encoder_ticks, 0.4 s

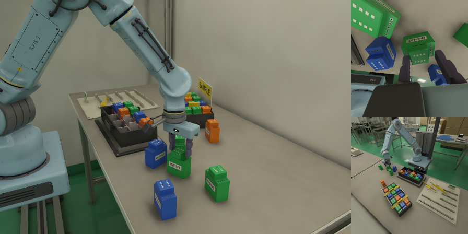R joints 44 35 23 112 -33 43 -43, 480 -213 79, 0 0 -100, 41 -91 0, 48. Torso joints 530. Base. Camera 170 -791 441, 44 81 -38, 88 -47 1
2545,2444,2307,3321,1675,2542,1561,48,530,0,0,2048

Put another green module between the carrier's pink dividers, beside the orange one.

2540,2457,2299,3323,1671,2524,1572,48,530,0,0,2048
